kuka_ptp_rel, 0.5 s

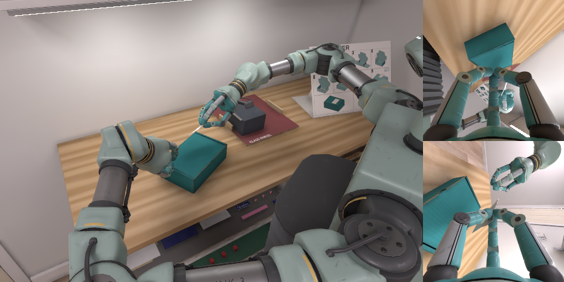R joints 96 46 -104 99 -24 37 131, 533 -35 181, 9 95 -31, 67 17 72, 0, tips 0 -10 146, 4 2 146, -7 2 146. L joints 86 51 -78 103 -92 72 42, 530 130 141, 16 -65 -74, 97 24 0, 4, tips 0 10 147, 9 -5 147, -9 -5 147. Torso joints 256. Base. Camera 117 521 650, 45 -65 -62, -81 -59 3

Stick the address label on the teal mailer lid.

R: PTP_REL {A1 -1.05, A2 0.65, A3 -0.70, A4 0.24, A5 6.61, A6 -3.46, A7 -2.72}
L: PTP_REL {A1 -0.60, A2 -0.08, A3 0.88, A4 -0.01, A5 -0.56, A6 0.58, A7 -0.05}
L: GRIP(4.0)
